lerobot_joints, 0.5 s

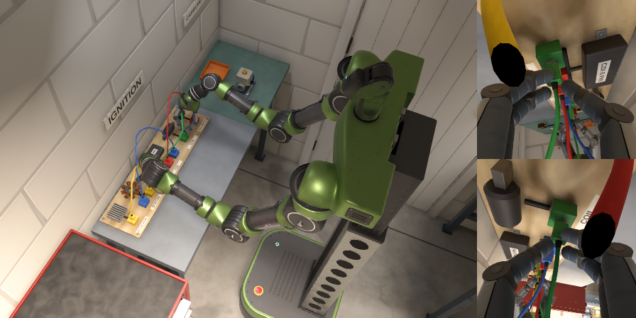R joints 9 26 78 46 -69 158, 683 -169 82, 0 50 -86, -94 -31 -18, 8, tips 0 -12 146, 12 14 147, -12 12 147. L joints -5 25 79 37 -60 170, 683 44 81, 1 -50 -87, 94 -29 18, 9, tips 0 14 145, 12 -12 147, -12 -12 147. Torso joints 638. Base. Camera 100 849 1631, 17 -52 -84, -92 -39 6
{"right_j1.pos": 8.7, "right_j2.pos": 26.1, "right_j3.pos": 77.7, "right_j4.pos": 45.6, "right_j5.pos": -68.8, "right_j6.pos": 158.2, "right_grip.pos": 6, "right_thumb_x.pos": 0.0, "right_thumb_y.pos": -11.8, "right_thumb_z.pos": 145.8, "right_index_x.pos": 11.5, "right_index_y.pos": 13.6, "right_index_z.pos": 147.0, "right_middle_x.pos": -11.5, "right_middle_y.pos": 12.2, "right_middle_z.pos": 146.6, "left_j1.pos": -4.8, "left_j2.pos": 25.0, "left_j3.pos": 79.4, "left_j4.pos": 36.8, "left_j5.pos": -60.1, "left_j6.pos": 169.9, "left_grip.pos": 7, "left_thumb_x.pos": 0.0, "left_thumb_y.pos": 13.9, "left_thumb_z.pos": 145.3, "left_index_x.pos": 11.5, "left_index_y.pos": -12.2, "left_index_z.pos": 146.6, "left_middle_x.pos": -11.5, "left_middle_y.pos": -12.4, "left_middle_z.pos": 146.6, "t1.pos": 637.7, "forward.pos": 0.0, "left.pos": 0.0, "turn_left.pos": 0.0}

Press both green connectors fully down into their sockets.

{"right_j1.pos": 8.7, "right_j2.pos": 25.7, "right_j3.pos": 76.6, "right_j4.pos": 46.0, "right_j5.pos": -67.8, "right_j6.pos": 157.0, "right_grip.pos": 0, "right_thumb_x.pos": 0.0, "right_thumb_y.pos": -10.6, "right_thumb_z.pos": 145.6, "right_index_x.pos": 11.5, "right_index_y.pos": 9.7, "right_index_z.pos": 147.1, "right_middle_x.pos": -11.5, "right_middle_y.pos": 9.7, "right_middle_z.pos": 146.9, "left_j1.pos": -4.7, "left_j2.pos": 24.5, "left_j3.pos": 78.4, "left_j4.pos": 37.4, "left_j5.pos": -59.0, "left_j6.pos": 168.8, "left_grip.pos": 0, "left_thumb_x.pos": 0.0, "left_thumb_y.pos": -9.6, "left_thumb_z.pos": 133.5, "left_index_x.pos": 11.5, "left_index_y.pos": 6.5, "left_index_z.pos": 138.2, "left_middle_x.pos": -11.5, "left_middle_y.pos": 7.1, "left_middle_z.pos": 138.4, "t1.pos": 637.6, "forward.pos": 0.0, "left.pos": 0.2, "turn_left.pos": 0.0}
